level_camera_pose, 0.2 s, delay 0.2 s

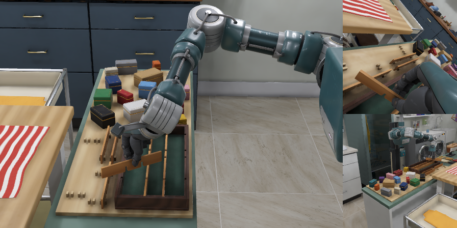R -91 742 1134, -5 100 7, -50 -9 86, 0, tips 15 39 124, 24 54 125, 7 54 125, -9 40 63, -21 38 55. Base. Camera 1647, 0 47 88, 100 -1 0
R477686533495600507450491586000t500500500i500500500m500500500r500500500l500500500 B500500500

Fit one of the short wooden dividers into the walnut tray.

R490688533500600509497491600000t502517494i499492497m499492496
